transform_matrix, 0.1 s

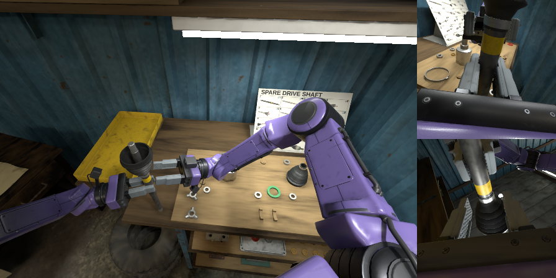R 487 -22 239, 9 96 27, -100 8 4, 50. L 491 11 191, -16 -99 0, -99 16 0, 25. Base. Head -23 45. Camera 124 -33 713, 65 -28 -71, -40 -92 0
right matrix: -0.017 -0.996 0.088 0.487 0.273 0.080 0.959 -0.022 -0.962 0.041 0.271 0.239; gripper: 0.050
left matrix: 0.003 -0.987 -0.161 0.491 0.003 0.161 -0.987 0.011 1.000 0.002 0.004 0.191; gripper: 0.025
base: 0.000 0.000 0.000
head: -0.409 0.785

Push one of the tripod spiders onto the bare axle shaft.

right matrix: -0.241 -0.954 0.175 0.478 0.205 0.126 0.971 -0.038 -0.948 0.270 0.165 0.227; gripper: 0.062
left matrix: 0.000 -0.987 -0.160 0.491 0.001 0.160 -0.987 0.011 1.000 0.000 0.001 0.190; gripper: 0.015
head: -0.407 0.785
